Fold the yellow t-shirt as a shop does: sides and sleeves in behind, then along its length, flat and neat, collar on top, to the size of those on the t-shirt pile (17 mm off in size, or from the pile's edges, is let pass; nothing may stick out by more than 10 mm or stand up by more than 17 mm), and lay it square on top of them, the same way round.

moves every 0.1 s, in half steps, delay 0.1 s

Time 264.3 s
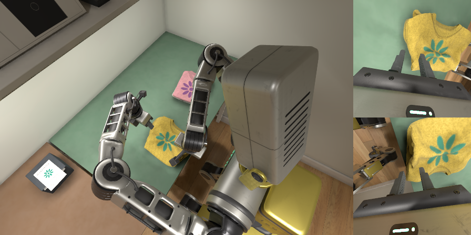C560 R511686321498598521416487552036e533612375 L467686350521598506581486443036e459618276

R519494540485502493503 L525494536499498517503
R518496537485502493500 L524494535499498517500
R517496534486502496500 L523494532500498515500
R515496529488502497500 L518494528500498513500
R513496524491502496500 L514498522499498511500
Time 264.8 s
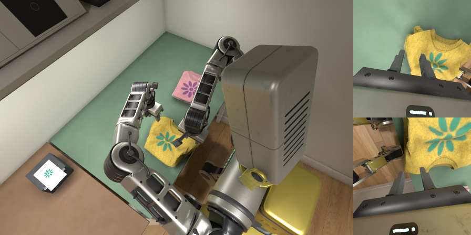C560 R516684330502600508416497555039e547616389 L473684359506600506583498445039e467615285

R507498514 L508498512
hold
R500500500500500500500
hold
L500502500
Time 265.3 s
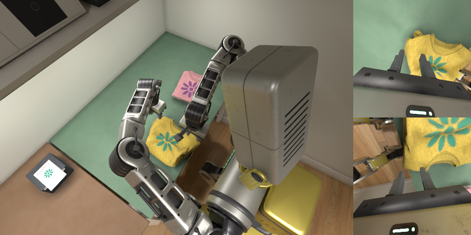C560 R517684332504600506416500555039e550617391 L474684360504600506584500445039e469614287

R503508499501500503500 L499508502497500497500
R506518496500500504500 L497518503494500495497
R511526496499500506500 L495524506492500494500
R512530497501500507497 L493528506492500494496
R513532495500500509500 L493530506490502493500
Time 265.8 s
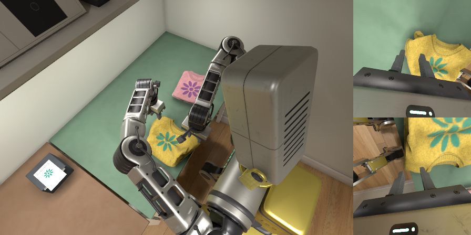C560 R519688332500600506417497555039e550619392 L474688361507600501583494445034e470618289

R513532495500500509497e499508502 L492532507488502492500
R515532496500500509500 L492530507490500493500
R513530495500500509500 L492528507490500493496
R512528497501500507500 L492526507492500494500
R510522498501500507500 L496522505494500495500
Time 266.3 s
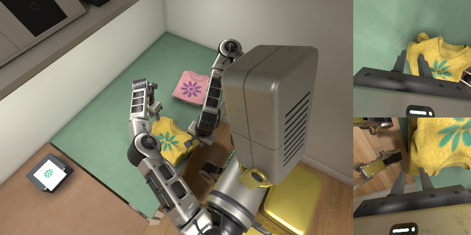C560 R523698330491599507417489555035e550623392 L471697363515598491582482446030e477632299

R505518498 L497516501
R501516498 L499514502
R500518500 L499518502500500500500
R500518500 L500520500
R500520500 L500520500
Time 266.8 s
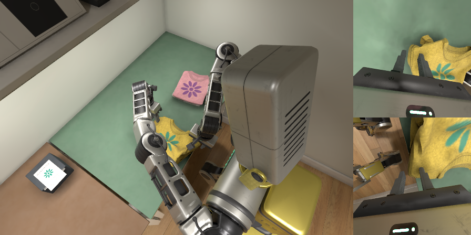C560 R523702330489599507417487555035e549626392 L471701364516598489582480446030e479636300

R500520500 L500520500
R500518500 L500518500
R500514500500500500495 L500514500500500500497
R499510502 L501510498499500497500
R499510502500500500495 L503504499497500497494
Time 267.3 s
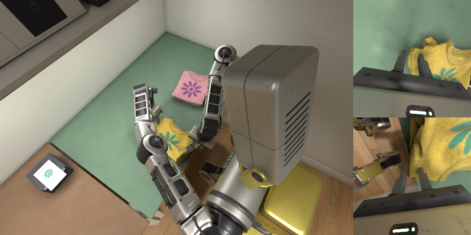C560 R523705330488599507418486555031e548628392 L471705363517598489582480446027e480639301

R499508502502500501500 L503500499496500494500
R499508502502500501493 L503500499496500494495
R498508504502500501500 L503502497
R499506502501498503495 L503500497497500497496
R498506504501500503500 L503500499
